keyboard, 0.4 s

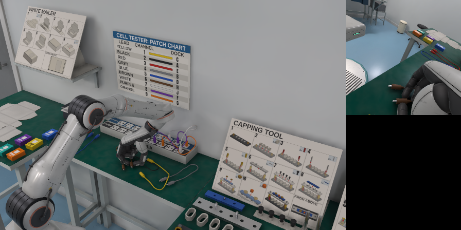R -194 986 1290, -5 97 -22, -97 0 23, 2, tips 24 50 154, 25 84 157, 9 62 105, -14 57 94, -30 56 85. Base. Camera 983, 0 49 87, 100 1 0

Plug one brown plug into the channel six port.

> x2 thumb 1 5 -2 index 0 -7 -2 middle 0 0 -3 ring 0 0 -3 little 0 0 -2
